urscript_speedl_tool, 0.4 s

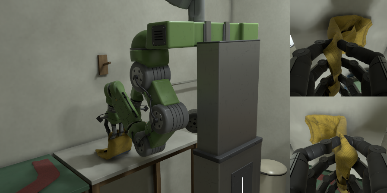R -106 438 1324, -29 94 19, 59 33 -74, 0, tips 19 -3 140, 18 12 146, -18 10 144, -18 -7 143. L -175 438 1270, -12 93 33, -59 -34 73, 0, tips 19 4 141, 18 -11 146, -18 -9 144, -18 7 143. Base. Camera 579, -1 20 98, 100 4 0

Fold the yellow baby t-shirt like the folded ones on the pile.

speedl(in_tool([0.000, -0.089, 0.007, -0.31, 0.00, 0.05]), a=5) # right
rq_move(255) # right
set_thumb([0.000, 0.000, 0.000]) # right
set_index([0.000, 0.000, 0.000]) # right
set_middle([0.000, 0.000, 0.000]) # right
set_ring([0.000, 0.000, 0.000]) # right
speedl(in_tool([0.002, 0.090, 0.009, 0.30, 0.00, -0.01]), a=5) # left
rq_move(255) # left
set_thumb([0.000, 0.000, 0.000]) # left
set_index([0.000, 0.000, 0.000]) # left
set_middle([0.000, 0.000, 0.000]) # left
set_ring([0.000, 0.000, 0.000]) # left
set_base([0.000, 0.000, 0.000])
